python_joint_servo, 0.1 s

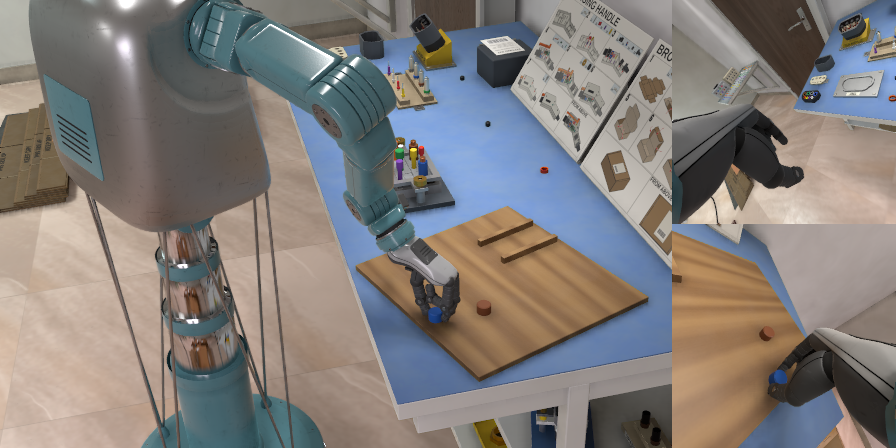R joints 63 97 -128 124 7 -65 148, 164 -536 26, 0 0 -100, 25 -97 0, 9, tips 15 29 124, 16 63 125, 7 43 68. L joints 71 101 -76 123 56 -62 64, 378 498 247, 0 0 -100, -87 -50 0, 26, tips 15 -18 124, 15 -75 125, 7 -43 74. Torso joints 424. Base. Camera -668 -1409 949, 51 69 -52, 77 -63 -8
right.servo_j([1.100, 1.701, -2.231, 2.161, 0.126, -1.134, 2.588])
right.gripper.move(0.009)
right.move_thumb(0.015, 0.029, 0.124)
right.move_index(0.016, 0.063, 0.125)
right.move_middle(0.007, 0.043, 0.068)
left.servo_j([1.247, 1.755, -1.322, 2.151, 0.984, -1.083, 1.112])
left.gripper.move(0.026)
left.move_thumb(0.015, -0.018, 0.124)
left.move_index(0.015, -0.075, 0.125)
left.move_middle(0.007, -0.043, 0.074)
torso.move(0.424)
base.move(0.000, 0.000, 0.000)

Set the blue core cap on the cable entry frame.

right.servo_j([1.102, 1.716, -2.222, 2.174, 0.131, -1.136, 2.572])
right.gripper.move(0.000)
right.move_thumb(0.016, 0.035, 0.123)
right.move_index(0.016, 0.058, 0.124)
right.move_middle(0.007, 0.043, 0.065)
